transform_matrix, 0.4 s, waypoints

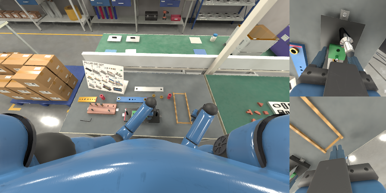R 317 -382 98, 1 0 -100, -57 -82 0, 5. L 380 -37 55, 0 2 -100, -100 4 0, 69. Base. Head 0 60. Camera 97 0 848, 50 0 -87, 0 -100 0
right matrix: 0.819 -0.574 0.008 0.317 -0.574 -0.819 0.000 -0.382 0.007 -0.005 -1.000 0.098; gripper: 0.005
left matrix: -0.037 -0.999 0.000 0.380 -0.999 0.037 0.016 -0.037 -0.016 0.000 -1.000 0.055; gripper: 0.069
base: 0.000 0.000 0.000
head: 0.002 1.048

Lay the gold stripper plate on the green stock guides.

right gripper: 0.007
left matrix: -0.002 -1.000 0.001 0.381 -1.000 0.002 0.016 -0.034 -0.016 -0.001 -1.000 0.094
